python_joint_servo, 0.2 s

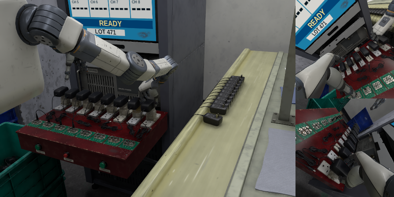R joints 46 29 -33 41 83 -71 -108, 533 -225 752, 25 -1 -97, 1 100 -1, 34, tips 16 25 124, 22 74 125, 4 74 126, -13 70 122, -28 70 109. L joints 78 31 -93 129 40 -94 97, 385 31 914, 0 0 -100, -100 0 0, 96, tips 15 12 123, 21 -106 124, 4 -106 125, -13 -107 122, -28 -104 102. Torso joints 568. Camera -508 -741 1287, 82 41 -40, 43 -90 -5
right.servo_j([0.795, 0.498, -0.583, 0.720, 1.446, -1.240, -1.877])
right.gripper.move(0.034)
right.move_thumb(0.016, 0.025, 0.124)
right.move_index(0.022, 0.074, 0.125)
right.move_middle(0.004, 0.074, 0.126)
right.move_ring(-0.013, 0.070, 0.122)
right.move_little(-0.028, 0.070, 0.109)
left.servo_j([1.365, 0.540, -1.623, 2.244, 0.695, -1.645, 1.690])
left.gripper.move(0.096)
left.move_thumb(0.015, 0.012, 0.123)
left.move_index(0.021, -0.106, 0.124)
left.move_middle(0.004, -0.106, 0.125)
left.move_ring(-0.013, -0.107, 0.122)
left.move_little(-0.028, -0.104, 0.102)
torso.move(0.568)

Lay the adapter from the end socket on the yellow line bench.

right.servo_j([0.788, 0.530, -0.576, 0.807, 1.447, -1.263, -1.816])
right.gripper.move(0.019)
right.move_thumb(0.019, 0.063, 0.107)
right.move_index(0.021, 0.053, 0.120)
right.move_middle(0.005, 0.059, 0.121)
right.move_ring(-0.012, 0.065, 0.120)
left.servo_j([1.364, 0.540, -1.624, 2.244, 0.692, -1.644, 1.691])
